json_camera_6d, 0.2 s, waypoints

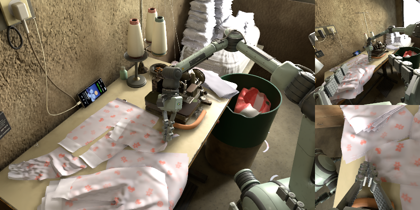R 38 123 1011, -6 98 18, -76 -16 62, 2. L 214 200 566, -35 -55 76, 94 -17 30, 116. Camera 1536, 1 -76 -65
{"right": {"position": [0.038, 0.123, 1.011], "rotation": [-0.641, 0.096, -0.761, -0.765, -0.162, 0.624], "gripper": 0.002}, "left": {"position": [0.214, 0.200, 0.566], "rotation": [0.035, -0.815, -0.579, 0.938, -0.173, 0.300], "gripper": 0.116}}

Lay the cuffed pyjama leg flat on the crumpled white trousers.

{"right": {"position": [0.040, 0.123, 1.010], "rotation": [-0.641, 0.096, -0.762, -0.765, -0.162, 0.623], "gripper": 0.000}, "left": {"position": [0.214, 0.200, 0.567], "rotation": [0.035, -0.815, -0.578, 0.938, -0.173, 0.300], "gripper": 0.116}}
